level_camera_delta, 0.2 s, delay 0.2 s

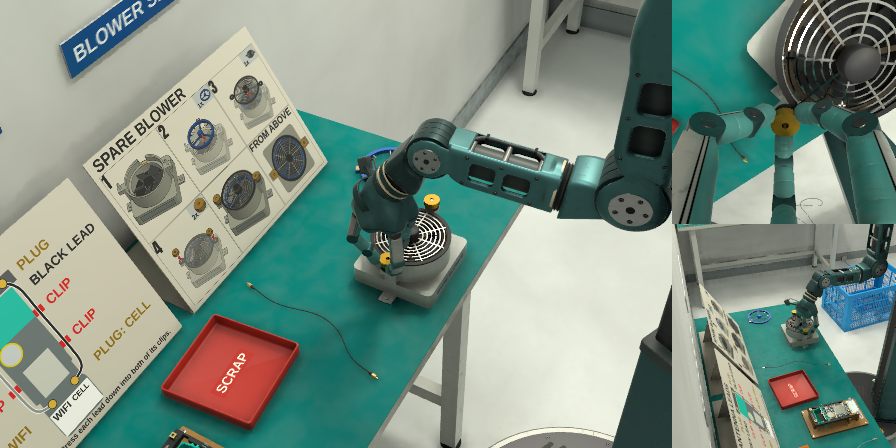R 13 983 913, 0 100 0, 97 0 -22, 21, tips 0 -18 152, 17 10 152, -16 9 152. Camera 1076, -5 70 71, 100 7 0

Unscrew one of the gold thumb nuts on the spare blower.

R500499501500480500485t500508496i489494495m513493494
